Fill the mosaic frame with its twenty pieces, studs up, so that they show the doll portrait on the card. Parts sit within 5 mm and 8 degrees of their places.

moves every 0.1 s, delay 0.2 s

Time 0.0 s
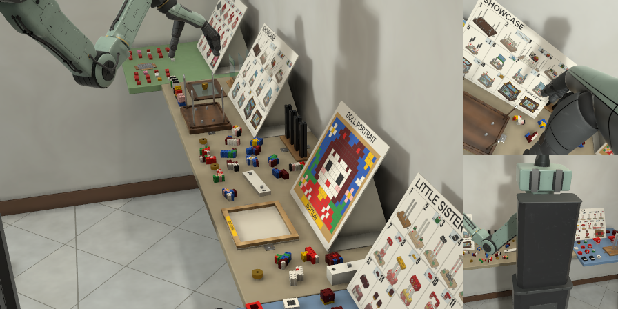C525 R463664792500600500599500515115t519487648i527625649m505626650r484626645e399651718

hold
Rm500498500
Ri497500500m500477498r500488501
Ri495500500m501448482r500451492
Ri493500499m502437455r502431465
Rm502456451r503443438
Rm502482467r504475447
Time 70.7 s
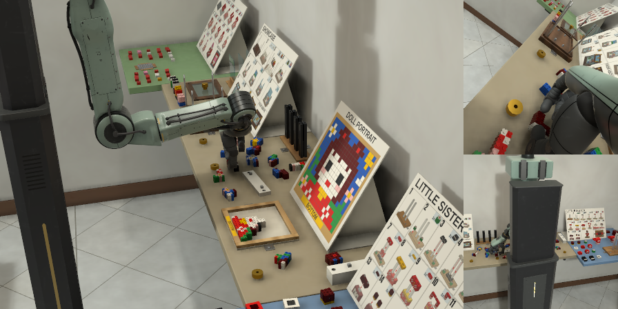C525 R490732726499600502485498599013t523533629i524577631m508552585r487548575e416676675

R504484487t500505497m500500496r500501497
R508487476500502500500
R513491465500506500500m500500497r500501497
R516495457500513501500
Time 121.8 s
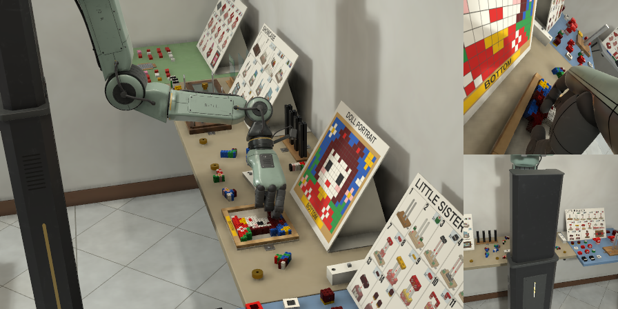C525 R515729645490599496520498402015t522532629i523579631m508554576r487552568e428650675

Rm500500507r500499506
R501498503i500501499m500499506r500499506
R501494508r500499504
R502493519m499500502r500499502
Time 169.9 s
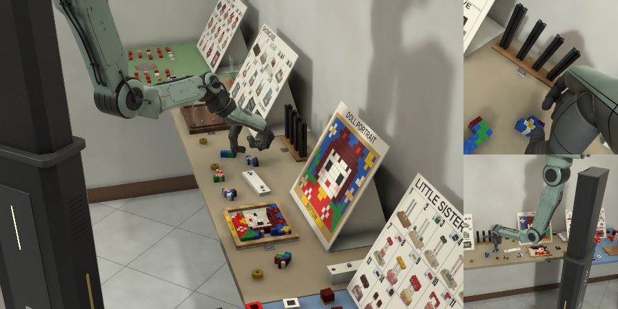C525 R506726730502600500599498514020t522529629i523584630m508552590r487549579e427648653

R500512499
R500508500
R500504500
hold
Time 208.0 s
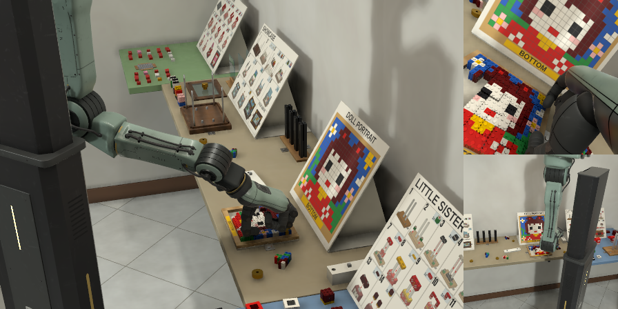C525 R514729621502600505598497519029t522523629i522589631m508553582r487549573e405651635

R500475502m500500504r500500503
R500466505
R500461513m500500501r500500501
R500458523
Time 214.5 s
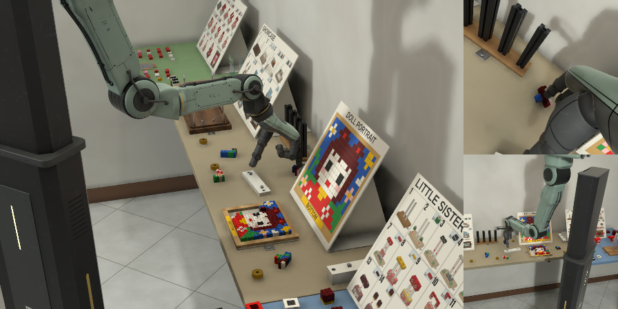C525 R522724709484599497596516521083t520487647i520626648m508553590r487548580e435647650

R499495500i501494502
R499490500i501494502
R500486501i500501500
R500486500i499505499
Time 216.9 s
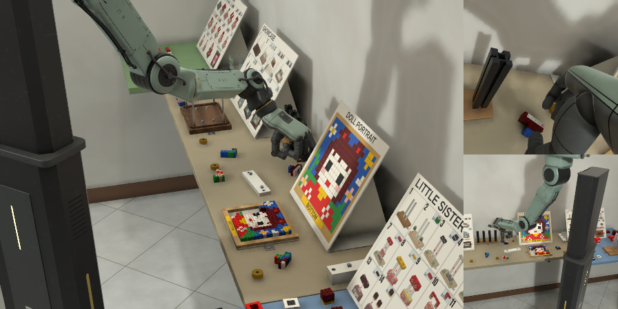C525 R536725712502600500588498453025t522525629i522585631m508553590r487548580e448638667

Rt500501500
R500503500500501500500
R500508499500503500500t500502499i500497499m500500499r500500499
R499512499500503500500t500501500i500500499m499500500r500500501
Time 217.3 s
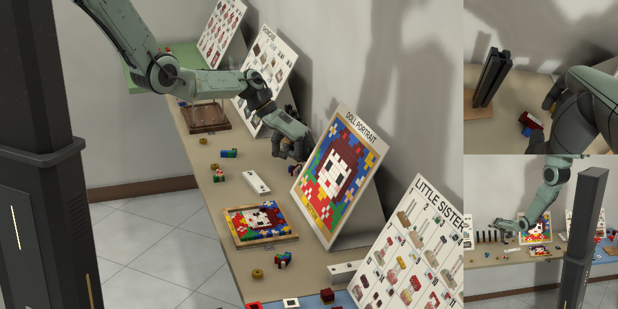C525 R536726712502600499588498453022t522527629i523584631m508553590r487548580e448638667

R500512500t500502500i500501500m500500501r500500501
R500510500m500500501
R500506501
R499503500
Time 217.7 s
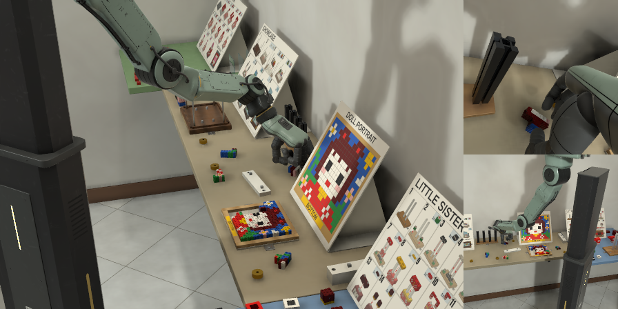C525 R536731712502600499587498451020t522529629i523584630m508552590r487548580e451635670

hold
hold
hold
R500501500t500503500i500497500
Rt500505500i500495500
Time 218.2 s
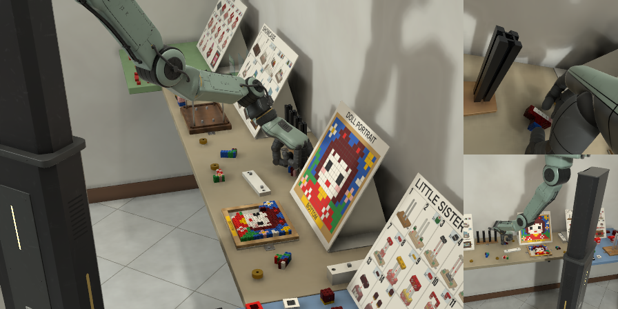C525 R536732712502600499587498451020t522529629i523584630m508553590r487548580e451635671

hold
Ri500495500
Ri500495500
Rt500498500i500499500m500500499r500500499
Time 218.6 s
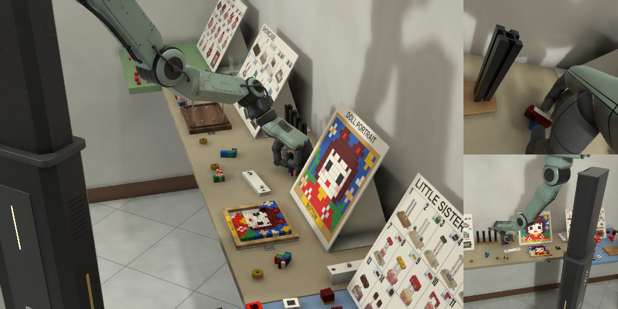C525 R536732712502600499587498451013t522534629i523579631m508552590r487548580e451635671

Rt501501499i501498499m500500498r500500498
Rt501504498i501497498m500499496r500500496
R500497500t500503498m500500496
R500490500t500505498i501494498m500500496r500500496
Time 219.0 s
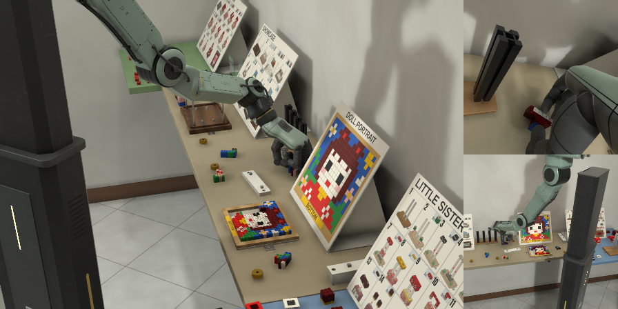C525 R536732712502600499587498451013t523533629i524578631m508552587r487549577e451635671

R496487497500501500500i501493497m500500496r500500497
R488488489500503500500m500500496r500500497
R480491480500507500500t500505498m500500496r500501497
R473494471500512500500
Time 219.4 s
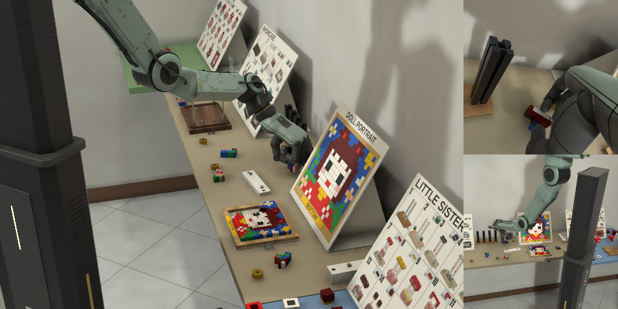C525 R533727710502600499586498449013t523533629i524578631m508552582r487549574e446639666

R470495463500516500500m500500496r500501497
R469495456500518500500
R470494451500519500500m500501497r500501497
R473494448499520500500
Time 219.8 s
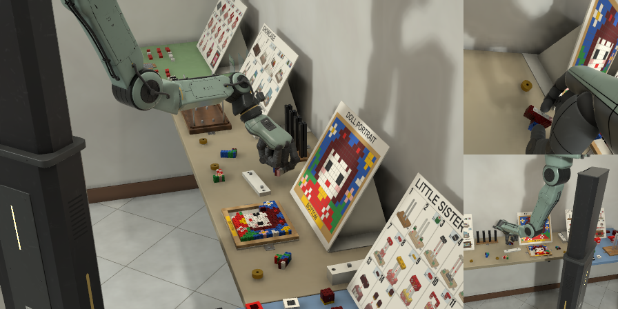C525 R520724695502600500572498431013t523533629i524578630m508552577r487550570e434646654

R478495447499520500500
R482496448500519500500m500501499r500501499
R486496450499519501500
R491497454499517501500
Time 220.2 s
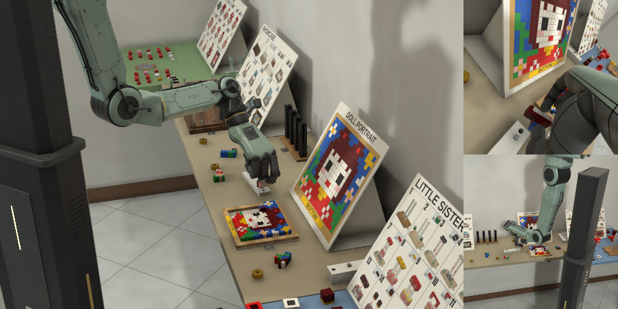C525 R510722672503600500549499413013t523533629i524578630m508554576r487551568e424650642

R495499460499515500500
R496502467499514500500
R499505477499511499500
R500509487499506500500
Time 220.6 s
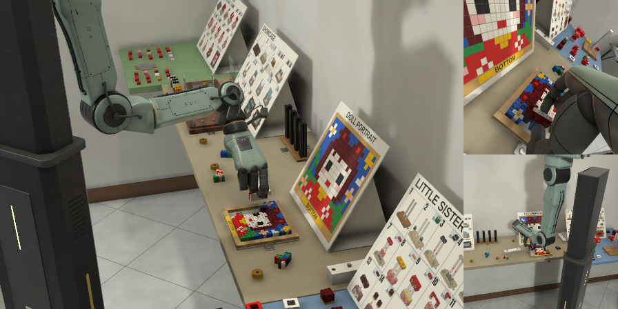C525 R506721654502600500527499404014t523533629i524578630m508554575r487552567e420650638

R500509495499503500500
R500505499
R500501500
hold
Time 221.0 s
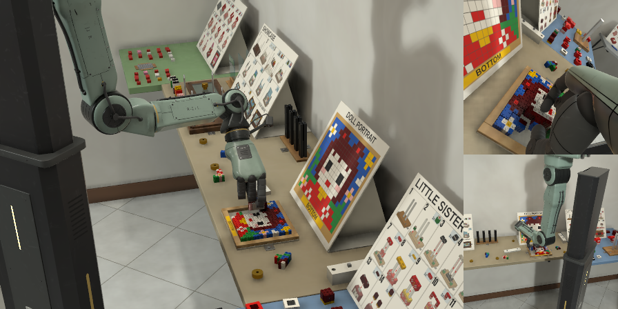C525 R506725651503600499521498402014t523533629i524578630m508554575r487552567e421650638

hold
R499501501500501498500
R498502501501503496500
R498503500
R499504500
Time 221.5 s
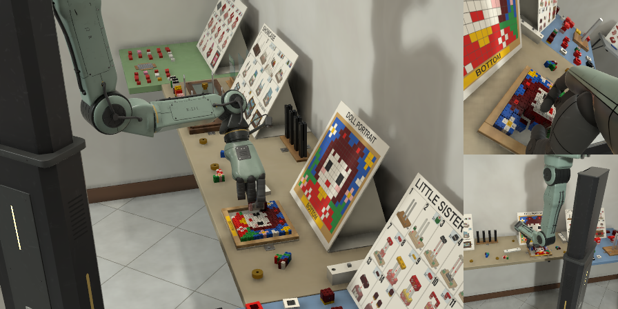C525 R506725651506600499519498402014t523533629i524578630m508554575r487552567e420651638

R500505500
R500506500
R500507500
R500508500
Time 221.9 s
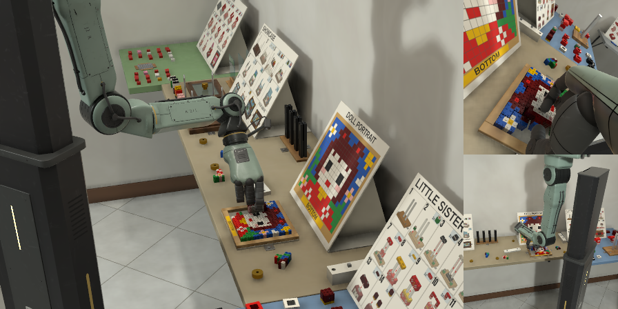C525 R506727651506600499519498402014t523533629i524578630m508554575r487552567e420650638

R501505500
R502502501
R502500501
R501500500
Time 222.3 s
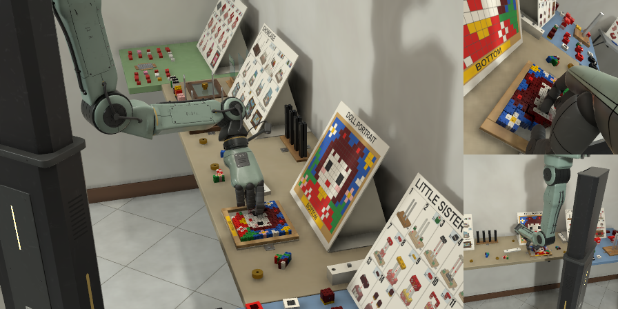C525 R506730651506600500519498402014t523533629i524578630m508554575r487552567e421650638

hold
hold
Rt500504498i501495498
Rt500501499i500498499
Rt500499500i500501500
